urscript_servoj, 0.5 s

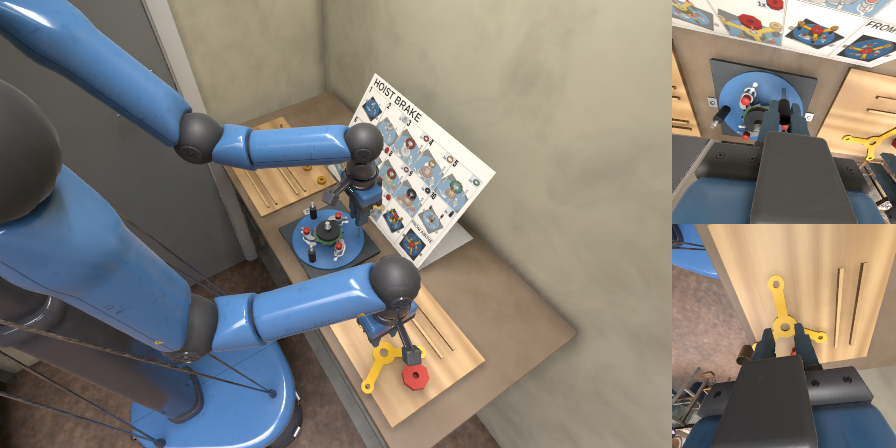R joints 22 0 105 0 -105 -111, 411 -345 80, 0 0 -100, 100 -1 0, 30. L joints -35 31 66 1 -97 35, 522 -91 104, 0 -1 -100, 0 -100 1, 17. Torso joints 803. Base. Camera 210 -524 790, 30 52 -80, 86 -51 -1
servoj([0.3755, 0.0063, 1.8345, 0.0034, -1.8401, -1.9322]) # right
rq_move(174) # right
servoj([-0.6032, 0.5386, 1.1586, 0.0096, -1.6961, 0.6066]) # left
rq_move(209) # left
set_torso([0.803])
set_base([0.000, 0.000, 0.0000])

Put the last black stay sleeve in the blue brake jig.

servoj([-0.6033, 0.5486, 0.9899, 0.0091, -1.5367, 0.6049]) # left
rq_move(225) # left
